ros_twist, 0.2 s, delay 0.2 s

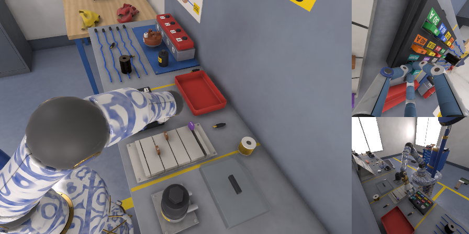R 410 340 62, -14 58 -80, -15 79 60, 7, tips 0 -4 145, 12 7 146, -14 8 146. Camera 384 -188 677, 13 62 -77, 99 -14 5

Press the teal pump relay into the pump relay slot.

twist: {linear: {x: 0.000, y: 0.000, z: 0.011}, angular: {x: 0.00, y: 0.00, z: 0.00}}
gripper: {position: 0.000}
thumb: {thumb_x: 0.000, thumb_y: 0.000, thumb_z: 0.000}
index: {index_x: 0.000, index_y: 0.000, index_z: 0.000}
middle: {middle_x: 0.000, middle_y: 0.000, middle_z: 0.000}
